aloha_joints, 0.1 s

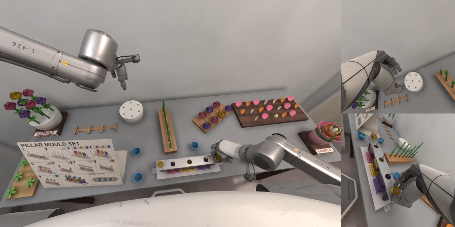R joints -19 61 -19 127 -130 42 171, 306 -262 114, 0 0 -100, 74 67 0, 24, tips 15 30 134, 26 70 135, 6 70 135, -11 47 60. L joints 105 58 -114 134 49 -68 120, 584 139 382, 0 0 -100, -98 -17 0, 40, tips 14 -23 134, 25 -79 136, 6 -79 135, -11 -43 71. Torso joints 918. Base. Head -6 55. Camera 126 -9 785, 56 -6 -82, -11 -99 0
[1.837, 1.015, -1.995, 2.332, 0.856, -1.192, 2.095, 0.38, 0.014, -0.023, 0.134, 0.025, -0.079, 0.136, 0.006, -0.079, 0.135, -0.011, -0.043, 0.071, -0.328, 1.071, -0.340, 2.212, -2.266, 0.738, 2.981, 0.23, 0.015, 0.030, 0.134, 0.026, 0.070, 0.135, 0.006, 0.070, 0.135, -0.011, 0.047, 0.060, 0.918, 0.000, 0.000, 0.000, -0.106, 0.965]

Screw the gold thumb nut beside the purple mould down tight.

[1.835, 1.014, -1.996, 2.330, 0.854, -1.191, 2.095, 0.39, 0.014, -0.023, 0.134, 0.025, -0.079, 0.136, 0.006, -0.079, 0.135, -0.011, -0.043, 0.071, -0.299, 1.098, -0.378, 2.189, -2.197, 0.713, 2.893, 0.24, 0.015, 0.029, 0.134, 0.026, 0.071, 0.135, 0.006, 0.071, 0.135, -0.011, 0.047, 0.060, 0.918, 0.000, 0.000, 0.000, -0.105, 0.965]
